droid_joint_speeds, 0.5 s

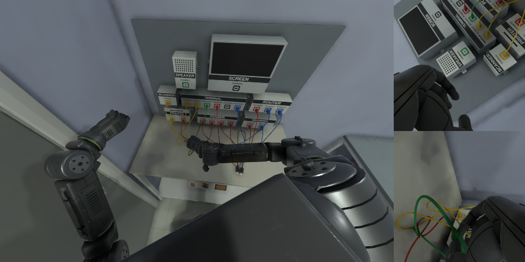R joints 25 51 -66 122 -9 -63 20, 457 -185 1019, 48 -46 -75, 69 72 0, 1, tips 16 29 91, 16 47 92, 5 38 53, -9 36 47, -19 35 43. L joints 11 2 -6 130 33 -62 -102, 540 97 1265, 98 5 -18, -5 100 0, 14, tips 14 -21 90, 14 -58 91, 5 -37 62, -8 -34 55, -18 -33 50. Torso joints 940. Base. Head -25 52. Camera 121 -33 1603, 56 -26 -79, -42 -91 0

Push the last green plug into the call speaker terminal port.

[0.56, 0.00, 0.15, -0.16, 0.86, 0.12, -0.54, 1.00, -0.001, -0.001, 0.000, 0.000, 0.000, 0.000, 0.000, 0.000, 0.000, 0.000, 0.000, 0.000, -0.001, 0.000, -0.002, 0.00, 0.00, 0.00, 0.00, 0.00, 0.00, 0.00, 0.82, 0.000, 0.000, 0.000, 0.000, 0.000, 0.000, 0.000, 0.000, 0.000, 0.000, 0.000, 0.000, 0.000, 0.000, 0.000, 0.000, 0.000, 0.000, 0.000, 0.00, 0.00]
